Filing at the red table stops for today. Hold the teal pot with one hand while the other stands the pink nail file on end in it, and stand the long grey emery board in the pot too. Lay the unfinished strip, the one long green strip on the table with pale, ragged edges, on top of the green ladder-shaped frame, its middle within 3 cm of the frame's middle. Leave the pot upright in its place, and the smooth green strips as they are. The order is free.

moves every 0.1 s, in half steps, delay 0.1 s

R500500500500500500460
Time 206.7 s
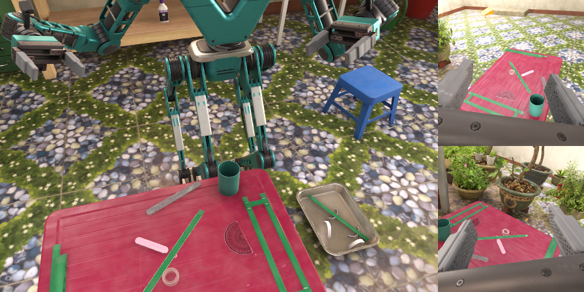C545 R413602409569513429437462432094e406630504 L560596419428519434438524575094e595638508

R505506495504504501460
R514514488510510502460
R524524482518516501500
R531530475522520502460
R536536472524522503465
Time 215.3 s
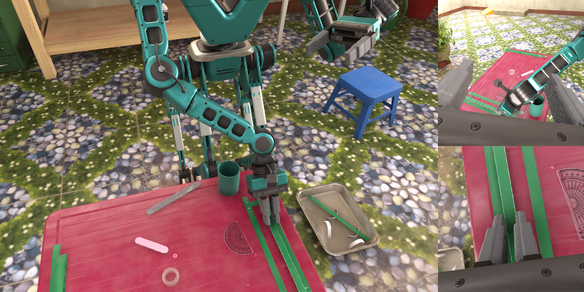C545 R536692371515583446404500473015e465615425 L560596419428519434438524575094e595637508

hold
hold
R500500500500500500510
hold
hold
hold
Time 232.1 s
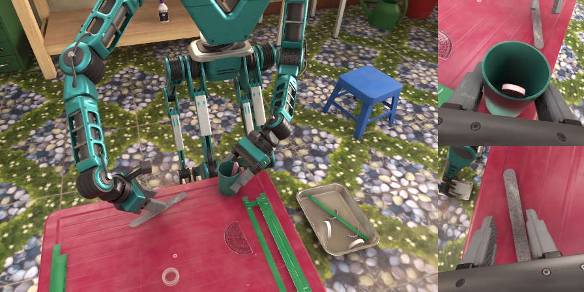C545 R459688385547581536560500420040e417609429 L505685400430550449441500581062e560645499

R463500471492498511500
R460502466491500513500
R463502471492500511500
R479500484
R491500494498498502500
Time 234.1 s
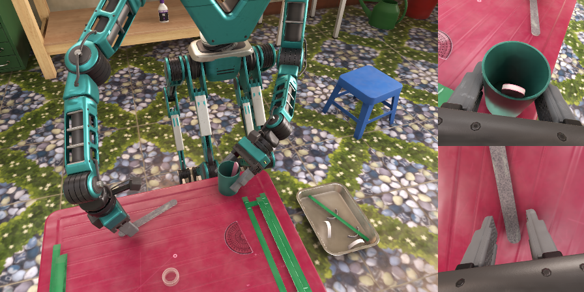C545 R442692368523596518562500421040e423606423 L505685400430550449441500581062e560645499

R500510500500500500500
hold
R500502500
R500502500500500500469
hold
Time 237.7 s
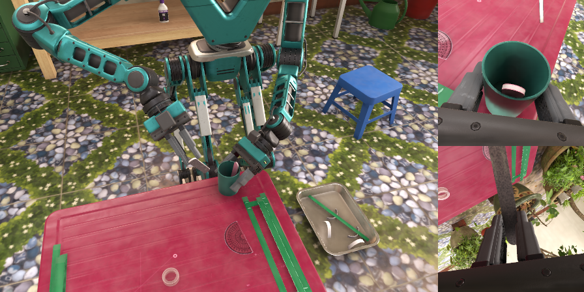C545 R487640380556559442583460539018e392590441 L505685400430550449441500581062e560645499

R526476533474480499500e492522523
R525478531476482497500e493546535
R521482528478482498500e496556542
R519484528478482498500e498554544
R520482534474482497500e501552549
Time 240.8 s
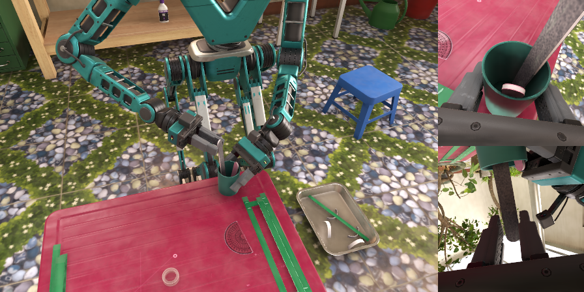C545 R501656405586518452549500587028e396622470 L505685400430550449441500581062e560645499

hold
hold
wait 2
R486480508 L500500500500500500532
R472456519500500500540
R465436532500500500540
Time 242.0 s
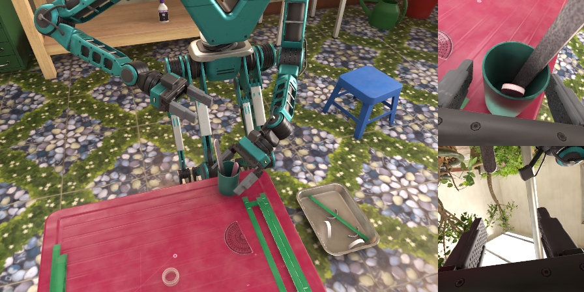C545 R491632417586519452549500587071e383606480 L505685401430550449441500581094e560645499

R493476513 L547460533
R497492504 L551448542
L546436547
L535428549e528500548
L524428547
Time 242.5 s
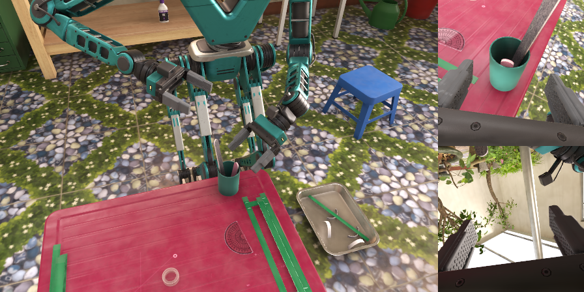C545 R489627420586518452549499587094e381601484 L517671411430550449441500581094e569646510

L517430542
L512442533
L508458524
L504478511
L502494502
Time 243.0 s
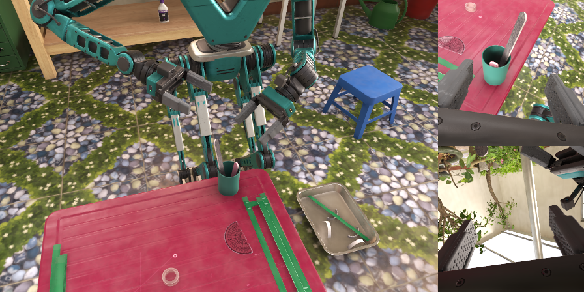C545 R489627420586518452549500587094e381601484 L521655421430550449441500581094e574645519

hold
hold
hold
hold
hold
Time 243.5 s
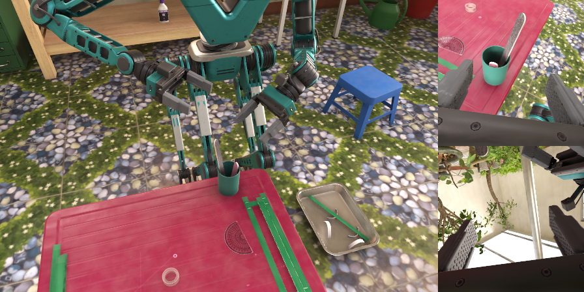C545 R489627420586518452549499587094e381601484 L521655421430550449441500581094e575645519

hold
hold
hold
hold
hold
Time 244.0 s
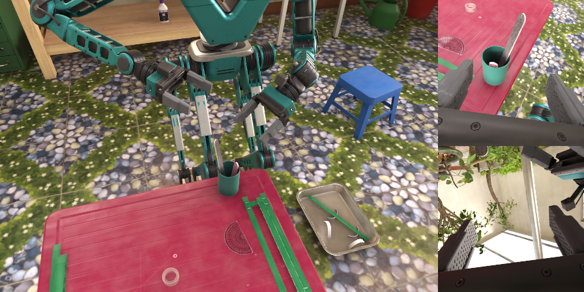C545 R489627420586518452549499587094e381601484 L521655421430550449441500581094e575645519

done
